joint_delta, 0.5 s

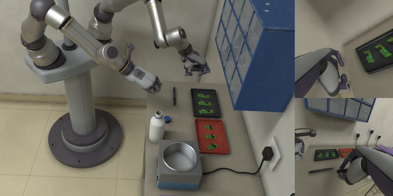R joints -15 40 98 -87 -4 93, 653 11 112, 5 47 -88, 97 18 15, 0, tips 16 37 137, 23 60 136, 5 37 98, -11 31 88. L joints -9 45 86 -68 58 108, 654 278 38, 0 -2 -100, -52 -85 2, 8, tips 17 -30 112, 25 -72 114, 6 -36 99, -11 -31 88. Camera 1283 -655 952, -51 50 -70, 67 74 5

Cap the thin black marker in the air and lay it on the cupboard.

R595522486503263541500t500508500i499492497m500500501r500500500 L428520510515536550501t500500500i500500500m500500500r500500500
